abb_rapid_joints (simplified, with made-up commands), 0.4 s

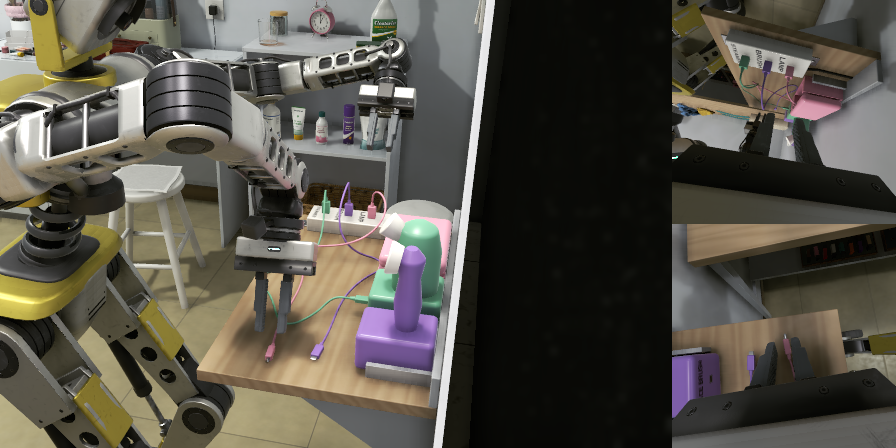R joints 114 13 -129 111 -80 82 -7, 368 -148 873, 3 -50 -86, -100 -6 0, 21. L joints 57 62 -38 74 -60 100 -78, 460 326 984, -2 -77 -64, 100 -4 1, 27. Torso joints 361. Base. Camera 590 -914 1438, -15 88 -45, 98 18 2
T_ROB_R: MoveAbsJ [114.4,12.7,-128.7,111.0,-79.8,82.3,-6.6], v10, fine, tool0;
T_ROB_R: g_MoveTo 20.5;
T_ROB_L: MoveAbsJ [57.0,61.9,-38.5,74.0,-59.7,99.6,-78.3], v10, fine, tool0;
T_ROB_L: g_MoveTo 26.9;
Set_torso [361.4];
Set_base [0.0,0.0,0.0];

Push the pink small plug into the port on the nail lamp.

T_ROB_R: MoveAbsJ [110.5,11.1,-130.6,109.2,-82.5,80.2,-4.5], v80, fine, tool0;
Set_base [-0.1,0.0,0.0];
